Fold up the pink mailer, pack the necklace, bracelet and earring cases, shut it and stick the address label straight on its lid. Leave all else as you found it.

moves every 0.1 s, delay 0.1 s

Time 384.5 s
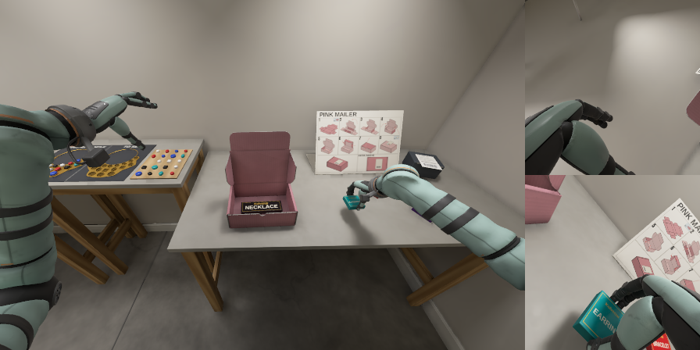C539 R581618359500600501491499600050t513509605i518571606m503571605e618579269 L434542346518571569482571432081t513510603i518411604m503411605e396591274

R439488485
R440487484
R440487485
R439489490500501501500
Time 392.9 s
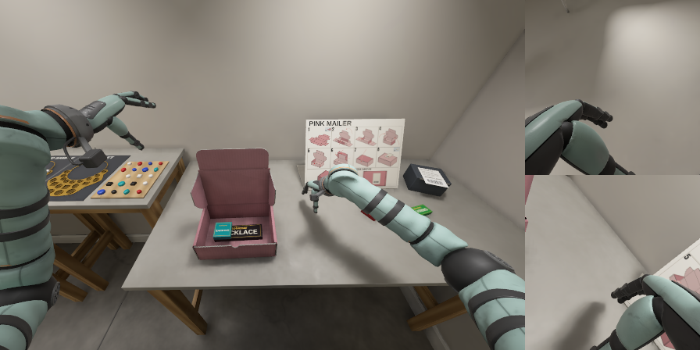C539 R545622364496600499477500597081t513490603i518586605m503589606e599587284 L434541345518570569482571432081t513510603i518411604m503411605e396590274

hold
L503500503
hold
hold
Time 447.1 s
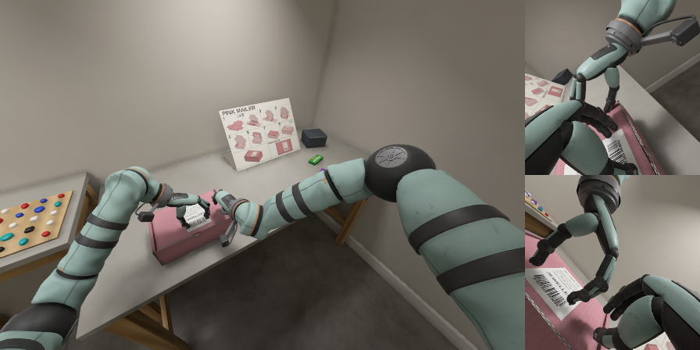C539 R466610346464584542446445564020t513523604i517555605m503556606e554543303 L451612333515598486422503437046t513490604i518431605m504432605e402604267

R510476500t500489500i500512500m501511499 L491477491t500511500i500489500m500489500
R521474503t500484500i500517500m500515500 L481478481t500511500i500489500m500489500
R531476506t500482500i500518500m500517500e526479495 L472483473e476493479
R536477508t500484500i500515500m500515500 L468486470e475493474
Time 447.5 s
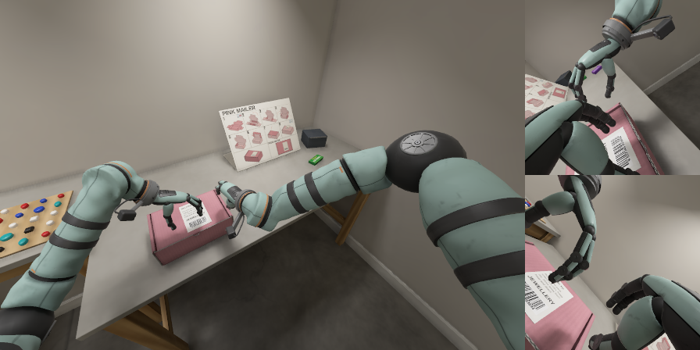C539 R472602347464584542446445564045t513511605i517569605m503568605e559537302 L444604327515598486422503437066t513500604i518421606m504421605e395600264

R536478508t500490500 L467487470e475491472
R532480507 L467487470e475490471
R526484506 L467486470e477489470
R514491503 L467486469e479488469
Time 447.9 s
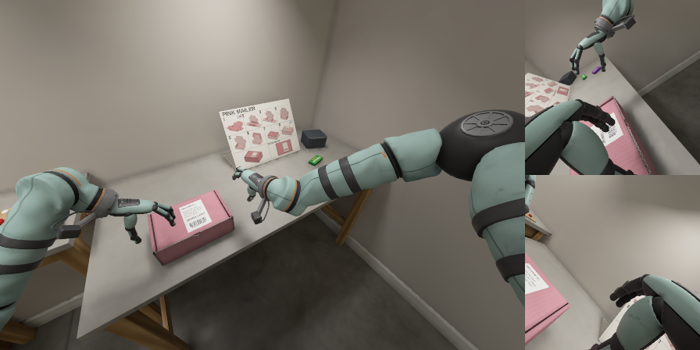C539 R488593351464584542446445563070t513498605i518581605m504580605e575528299 L428599313515598486422503437069t513502604i518420605m504420605e382596248

R505496500 L468487470e481487469
L471489474e485489473
L476490479e489490479
L487493487
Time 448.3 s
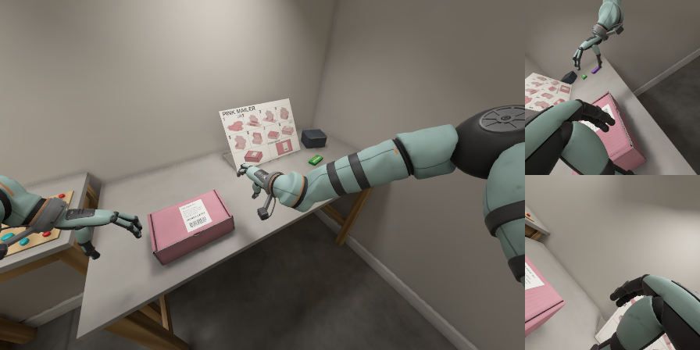C539 R489592351464584542446445563070t513498605i518581605m504580605e576527298 L416594303515598486422503437069t513502604i518420605m504420605e376592238

hold
hold
hold
hold
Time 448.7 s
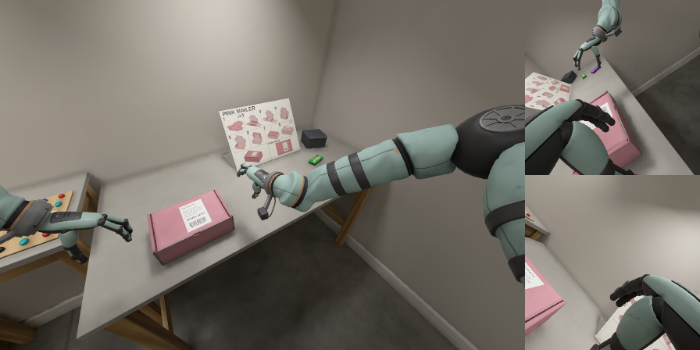C539 R489592351464584542446445564070t513498605i518581605m504580605e576527298 L414593301515598486422503437069t513502604i518420605m504420605e374590235

hold
hold
hold
hold
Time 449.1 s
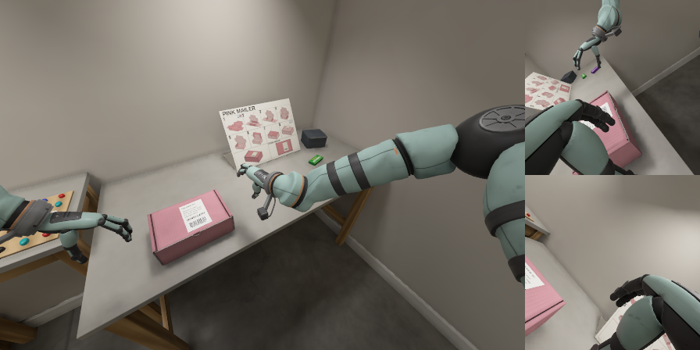C539 R489592351464584542446445564070t513498605i518581605m504580605e576527298 L414593301515598486422503437069t513502604i518420605m504420605e374590235

hold
hold
hold
hold
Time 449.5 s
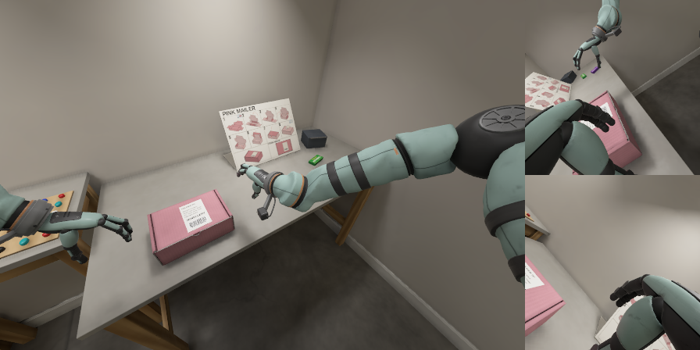C539 R489592351464584542446445564070t513498605i518581605m504580605e576527298 L414593301515598485422503437069t513502604i518420605m504420605e374590235

done
